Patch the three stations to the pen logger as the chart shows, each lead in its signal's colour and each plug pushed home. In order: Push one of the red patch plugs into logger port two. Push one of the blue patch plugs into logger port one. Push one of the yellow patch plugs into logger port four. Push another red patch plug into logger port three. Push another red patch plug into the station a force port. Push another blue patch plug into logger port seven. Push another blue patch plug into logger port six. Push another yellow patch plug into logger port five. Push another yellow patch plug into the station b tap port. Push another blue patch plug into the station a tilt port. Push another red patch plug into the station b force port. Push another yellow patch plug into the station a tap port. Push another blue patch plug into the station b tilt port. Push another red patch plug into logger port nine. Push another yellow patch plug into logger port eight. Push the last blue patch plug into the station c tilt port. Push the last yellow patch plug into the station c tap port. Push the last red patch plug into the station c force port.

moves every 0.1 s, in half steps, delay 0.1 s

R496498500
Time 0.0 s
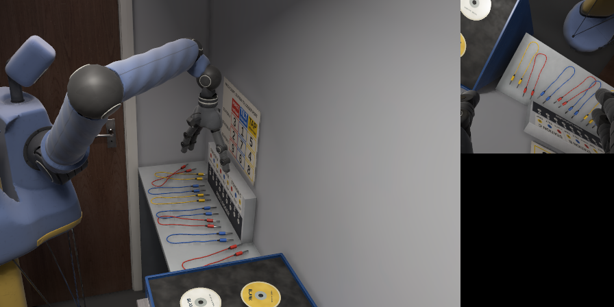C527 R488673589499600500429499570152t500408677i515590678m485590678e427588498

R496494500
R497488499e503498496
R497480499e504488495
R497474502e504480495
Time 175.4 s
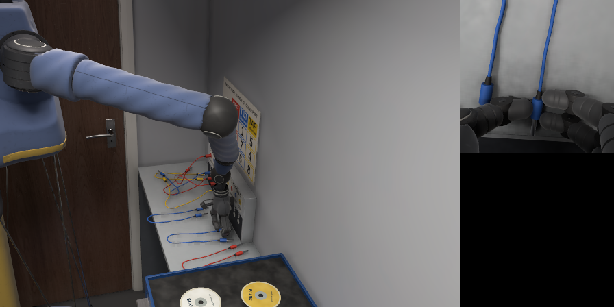C527 R506783640506600501470501595009t500482659i515514660m485513661e495624557

R497496502t500506496i500497497m500497497
Rt500509496i500493497m500493497
hold
hold
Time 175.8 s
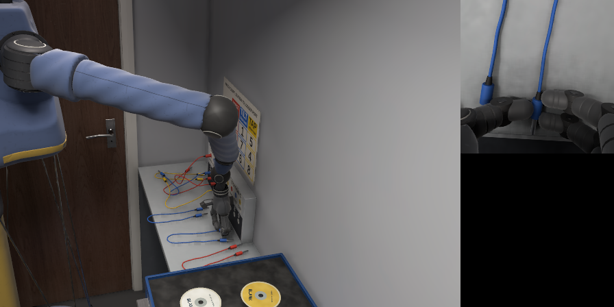C527 R506783640506600501470501595007t500484658i515513659m485513660e495624557

R494470506499500503500t500508496
R489442513
R477428529500492500500m500493496e506462506
R462430544500486500500e508462523
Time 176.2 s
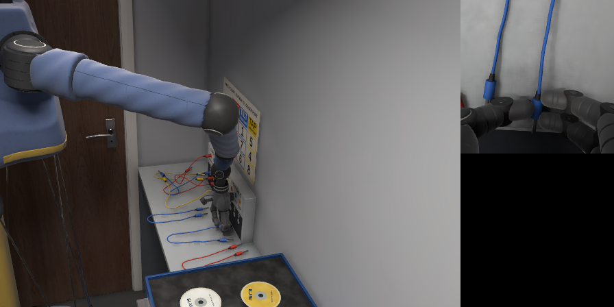C527 R504775642505600501470500595006t500484658i515513660m485513660e495618557

R461448549499486498500
R467472539499488498500
R484486525
R501496511
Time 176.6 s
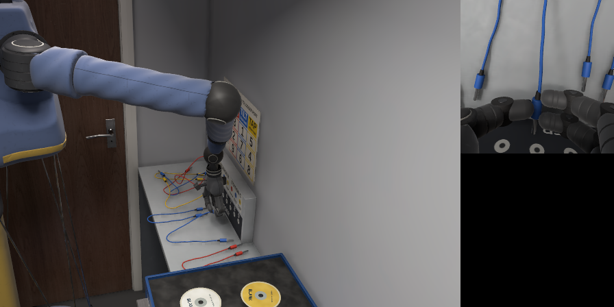C527 R497766651506600502460501592006t500484658i515513660m485513660e497615562

R505498502
R503496501
R501496502
hold
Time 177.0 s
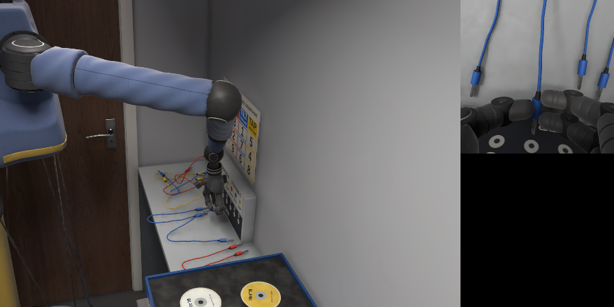C527 R499766651506600502460501592006t500484658i515513660m485513660e497615562

hold
R506496506503504496500
R514496508503506494500
R518496508503506496500
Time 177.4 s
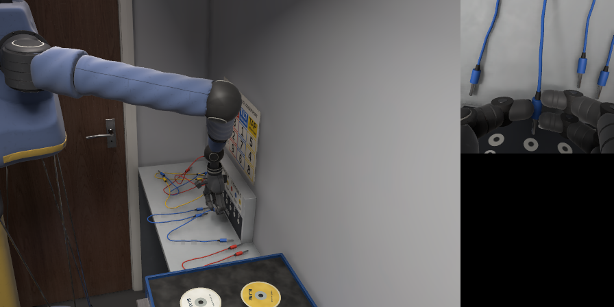C527 R500766652508600503462500593006t500484658i515513660m485513660e497615562

R516496507
R513496507
R513498507501500497500e501498506
R516498507
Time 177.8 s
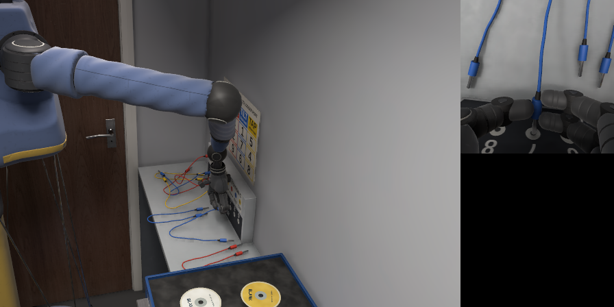C527 R504766654508600503464500593006t500484658i515513660m485513660e497615563

R516496507
R509496504
hold
hold
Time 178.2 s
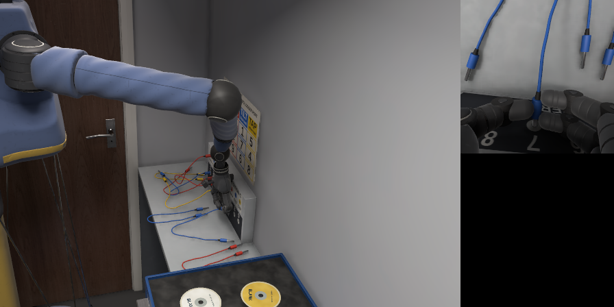C527 R507766655509600504464500593006t500484658i515513660m485513660e497615564

R499496503
Rt500506497i500496498m500494497
Rt500502499i500499499m500498499
Rt500499500i500501500m500501500
Rt500498500i500502500m500502500
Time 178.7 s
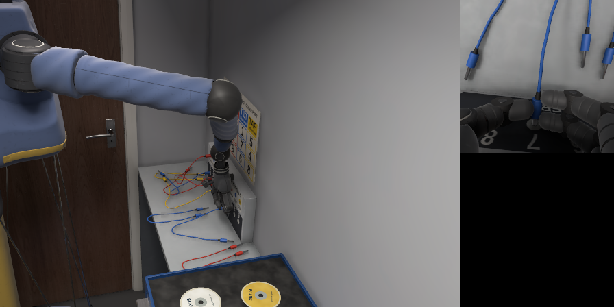C527 R507766655509600504464500593007t500484658i515514660m485513660e497615564

Rt500496500i500504500m500504500
Rt500495500i500505500m500505500
Rt500497500m500505500
hold
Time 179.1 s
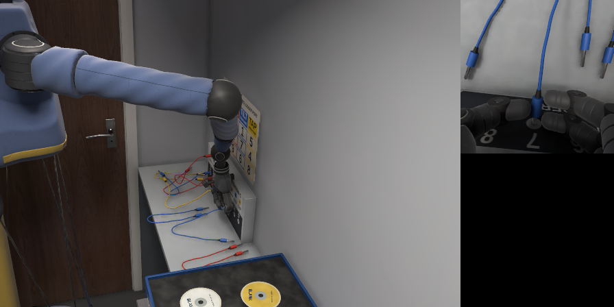C527 R507766655509599504464500593016t500479658i515518660m485518660e497615564

R495498498
R485500497499502503500
R474500494499506503500
R473502492499506503500
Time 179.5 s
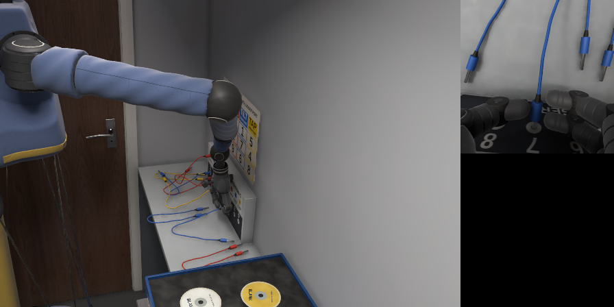C527 R504766654508600503466500594018t500479658i515519660m485520660e497615563

R476502493498506501500
R485500497
hold
hold
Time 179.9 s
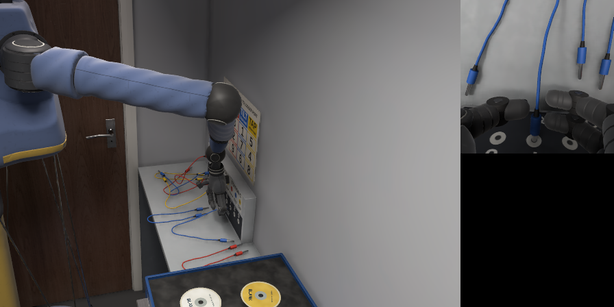C527 R501767653508600502468500595018t500479658i515519660m485520660e497616563

Rt500506500i500495500m500495500
hold
Rt500506500m500495500
Ri500495500m500495500
Rt500503500i500495500m500495499
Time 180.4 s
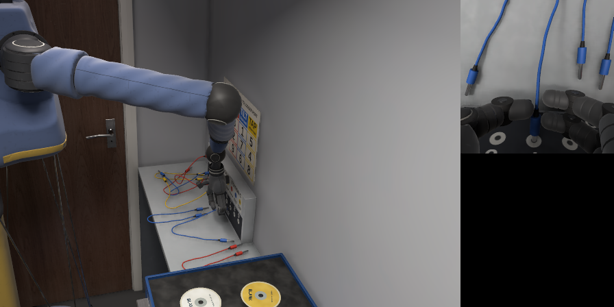C527 R501767653508600502468500595006t500486658i515514660m485514661e497616563

Rt500503500i500495500m500500499
Rt500498500i500495500
Ri500495500
Ri500495500
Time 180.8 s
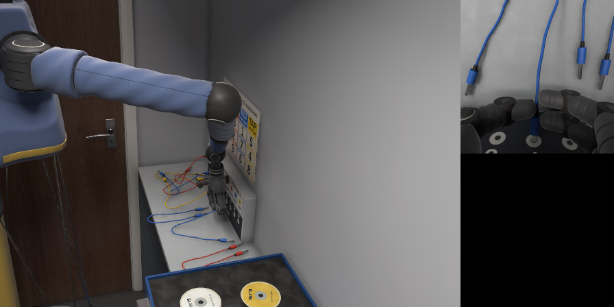C527 R501767653508600502468500595004t500486659i515509660m485515660e497616563

Ri500495500
R501496502t500502499i500500499m500499500
R506494503t500504498i500499498m500498499
R509494504
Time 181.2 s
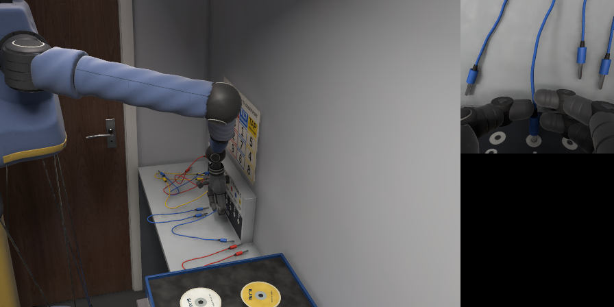C527 R502767653508600502468500595002t500486658i515506660m485514660e497616563

R512496505t500503499m500498499
R513498507
R516496509e501498511
R521496509e501498511
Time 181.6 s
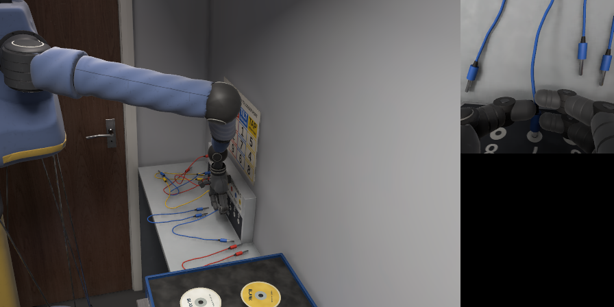C527 R503767654507600502468500595000t500487657i515506659m485514659e497616564

R524496510e501498506
R516498507
R510496506
R505496504
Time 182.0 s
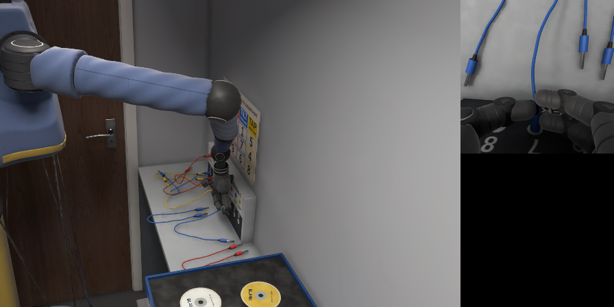C527 R506767654507600502468500595000t500487657i515506659m485514659e497616565

R499496503
R496496500
R491498500
R490498499t500501500i500500499m500499500
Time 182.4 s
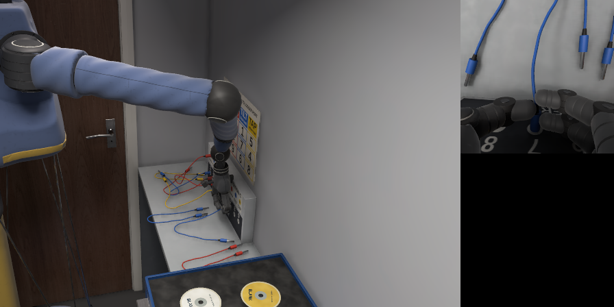C527 R506766654508600502468500595000t500487658i515506659m485514659e497616564

Rt500497500i500506500m500502500
Rt500492502i500512501m500506501
Rt500491502i500513501m500507501
R497496502t500494501
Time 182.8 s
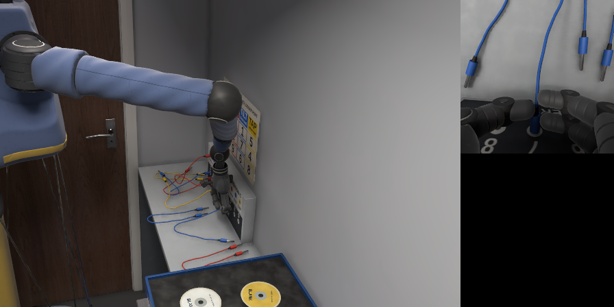C527 R505767654508600502468500595014t500481659i515516660m485518660e497616564

hold
hold
hold
hold
hold
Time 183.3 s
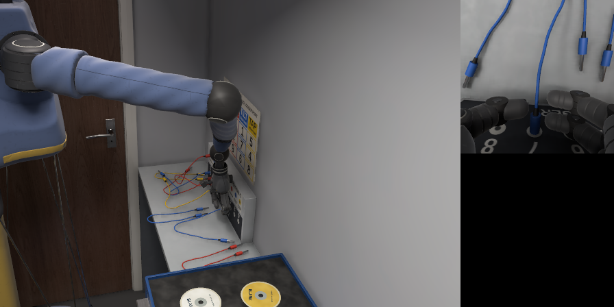C527 R505766654508600502468500595020t500478659i515521660m485521660e497616564

R490476499
R479458500501500502500
R460456515500498504500
R441468530498494505500e504488528
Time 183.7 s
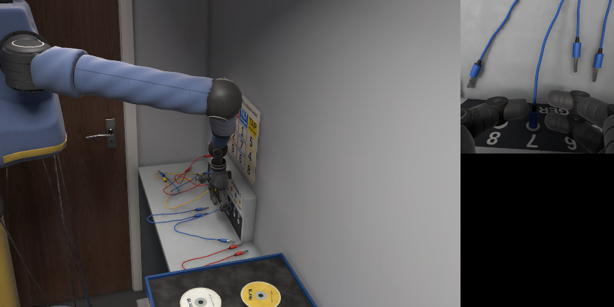C527 R499759656506600503467499594020t500478659i515521660m485521660e497613563

R423488543497488502500e506498547
R412508544499484498500e503516551
R425516534501486497500e502518540
R448510522500490500500e501512527
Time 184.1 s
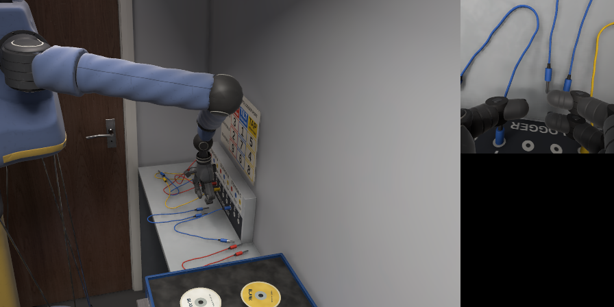C527 R484761663506600503458500591020t500478659i515521660m485521660e498613573

R471502509500496500500e500510512
hold
hold
R498498501
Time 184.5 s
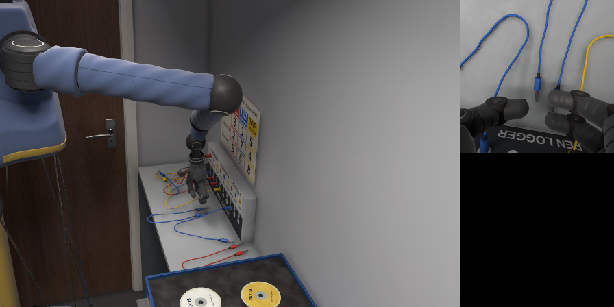C527 R481761664506600503457500590020t500478659i515521660m485521660e498614574

hold
hold
R499520498
R500546496500502500500
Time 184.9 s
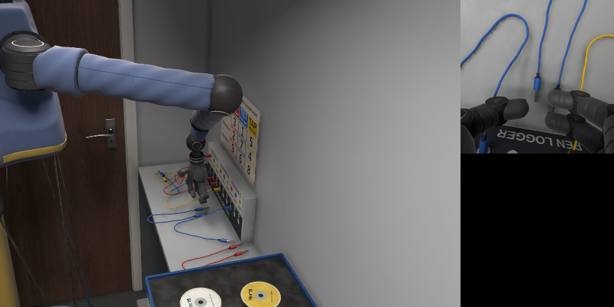C527 R481763665506600503457500590020t500478659i515521660m485521660e498616575

R499564494498504501500
R500570496e494548510
R499562498500502500500e495538507
R497544499e495532503
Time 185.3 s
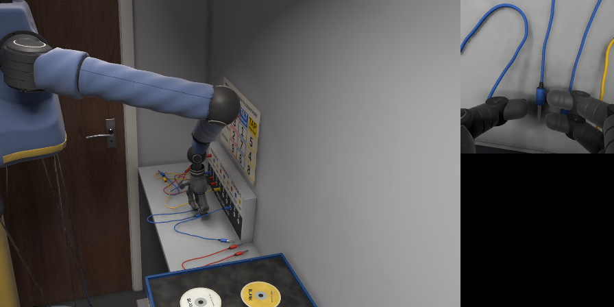C527 R481779664505600502459500591020t500478659i515521660m485521660e496625577

R497528499502502499500e496524500
R496518497
R499508498502508499500
R500506496500512500500
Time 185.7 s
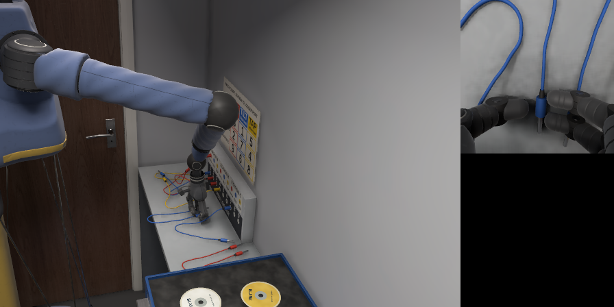C527 R481782663505600503462499592020t500478659i515521660m485520660e496629577

R502506495497514499500
R502506495497514499500
R501508493497514499500
R500510491497514499500
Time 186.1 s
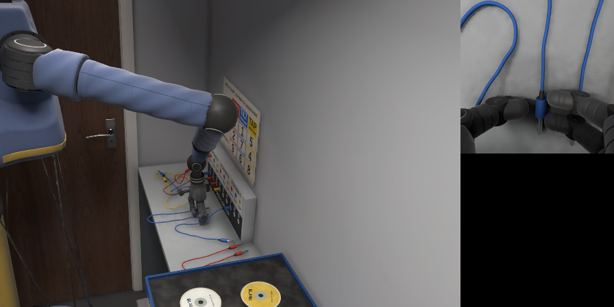C527 R482783662506600503472499596019t500478659i515521660m485519659e495630575

R499508494m500502502
Rt500506499i500496500m500498501
Rt500506500m500496501
Ri500496501m500495500
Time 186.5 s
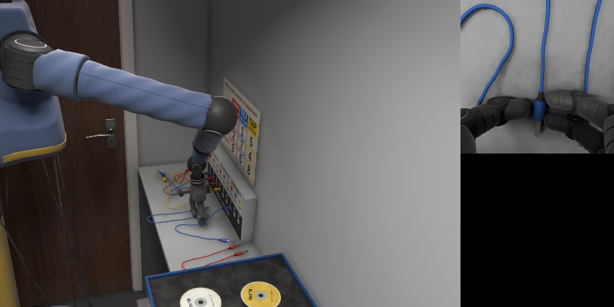C527 R482784661505600502474499597011t500483658i515517659m485517660e495631575

R499496498t500503501i500497502m500495500
R498492497t500497501i500497502m500500499
R499492498t500500499i500499500m500498499
Rt500505497i500497498m500495498
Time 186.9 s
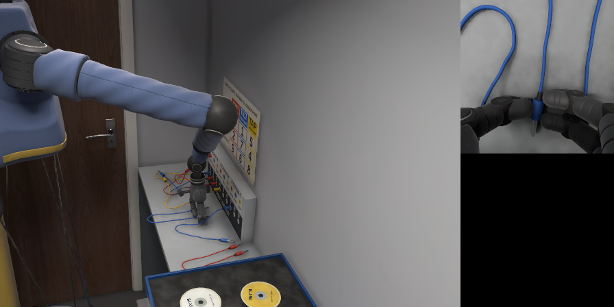C527 R482783661506600502474500597010t500483658i515515660m485515660e495631575

Rt500507496i500496497m500494498
Rt500505498i500497499
R497494502m500495498
R497474502t500505497i500496498e503482498
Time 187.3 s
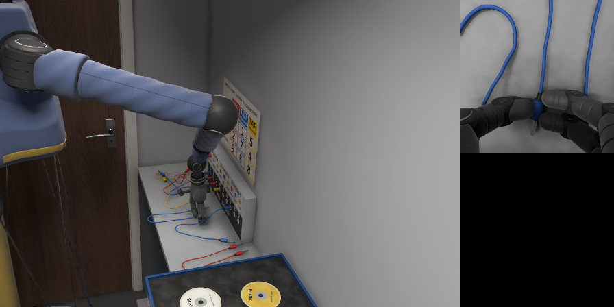C527 R482783661506600502474500597007t500485658i515514660m485513660e495630575

R497450504499500503500t500506497e506468494
R496432505i500495498m500494498e507458492
R495422507497500504500t500507497
R492410511498500505500t500508496i500494497m500493497
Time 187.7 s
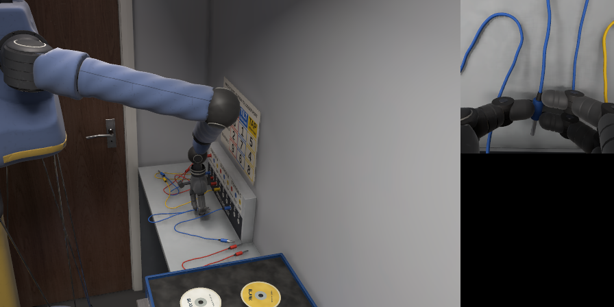C527 R481767662504600501474500597006t500485658i515514660m485513660e497621573

R493400516e506444490
R493390516499498503500m500492496e505432497
R491384516497498504500
R492380518497498504500
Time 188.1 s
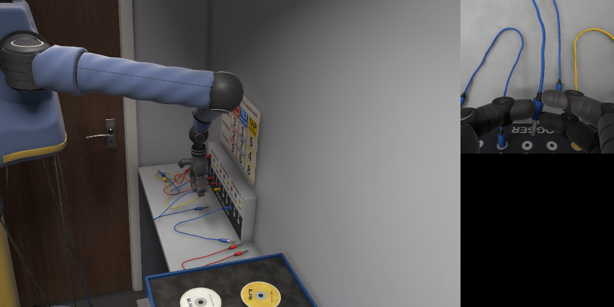C527 R480746665502600501473499596006t500485658i515514660m485513660e498607571

R492382518497498504500e500432500
R495382516497498504500e498426501
R497380515496498505500
R502380517497498506500
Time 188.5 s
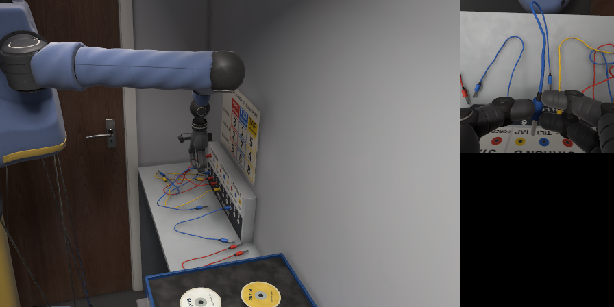C527 R480720667500600500472500596006t500485658i515514660m485513660e498591570

R504384516496498509500e493436492
R509382513497498511500e490432494
R516382512495496512500
R517382511495496512500
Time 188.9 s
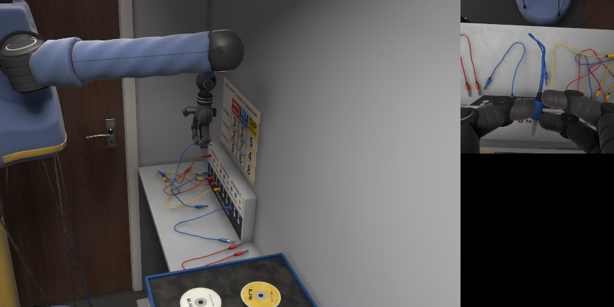C527 R482695670493600498470500595006t500485658i515514660m485513660e495576568

R515390510495498512500e489446501
R511396508496500509500e488446502
R506402506e486446503
R500410504499498503500e480430504
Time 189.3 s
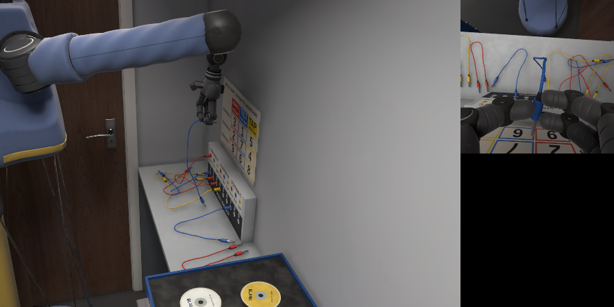C527 R485670671487599496469500595006t500485658i515514660m485513660e492564568

R497418504499498503500e471408505
R497434502t500507496i500495497m500493497e470416508
R497448504t500506497i500496498m500494498e474434507
R497472504e487466505
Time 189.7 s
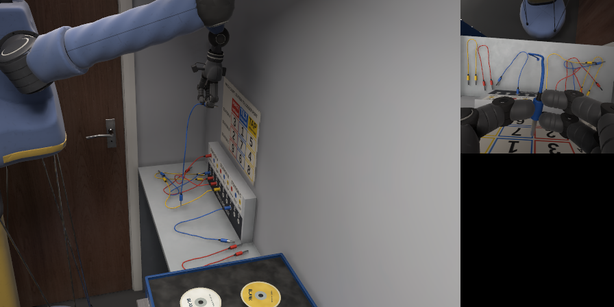C527 R485658671487599496468500595006t500485658i515514660m485513660e486546569

R498490501
hold
hold
hold
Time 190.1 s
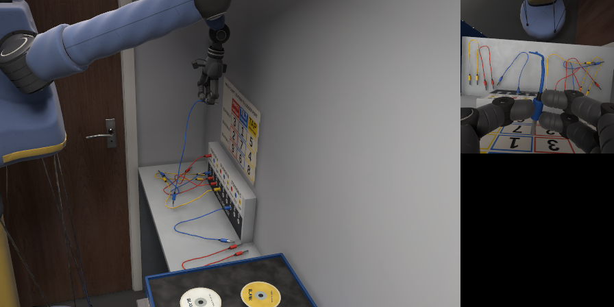C527 R486657671486599496468500595006t500485659i515514660m485513661e485544569

hold
hold
hold
hold
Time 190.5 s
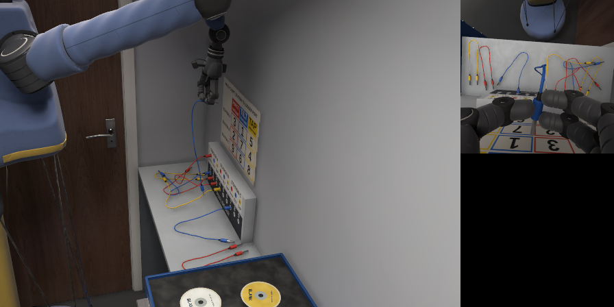C527 R485657671486599496468500595006t500485659i515514660m485513661e485544569

hold
hold
hold
hold
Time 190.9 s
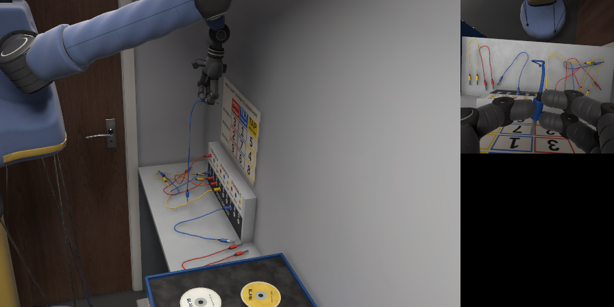C527 R485657671486599496468500595006t500485659i515514660m485513661e485544569

hold
hold
hold
hold
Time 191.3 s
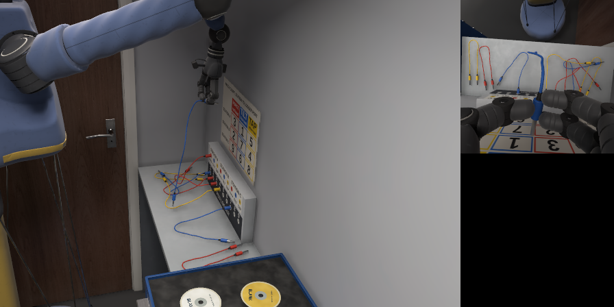C527 R485657671486599496468500595006t500485659i515514660m485513661e485544569

hold
hold
hold
hold
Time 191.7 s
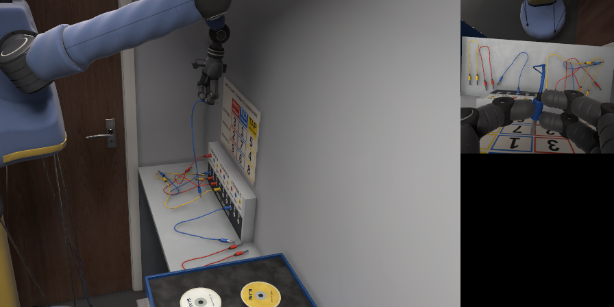C527 R485657671486599496468500595006t500485659i515514660m485513661e485544569

hold
hold
hold
hold
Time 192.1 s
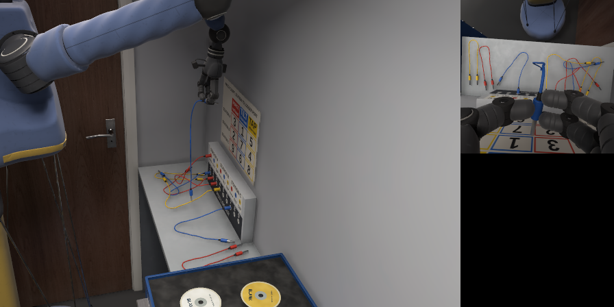C527 R485657671486599496468500595006t500485659i515514660m485513661e485544569

hold
hold
hold
hold
